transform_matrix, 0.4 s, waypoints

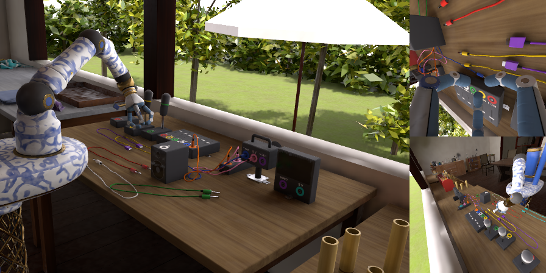R 572 134 868, 4 -60 -80, 58 66 -48, 29, tips 0 -22 132, 19 11 133, -19 12 133. Base. Camera -425 -1255 1376, 67 68 -31, 72 -69 5
matrix: -0.815 0.579 0.038 0.572 0.442 0.662 -0.605 0.134 -0.375 -0.476 -0.795 0.868; gripper: 0.029; thumb: 0.000 -0.022 0.132; index: 0.019 0.011 0.133; middle: -0.019 0.012 0.133
base: 0.000 0.000 0.000

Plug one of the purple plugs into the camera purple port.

matrix: -0.985 0.173 0.001 0.571 0.133 0.762 -0.634 0.176 -0.110 -0.624 -0.774 0.835; thumb: 0.000 -0.022 0.133; middle: -0.019 0.011 0.132
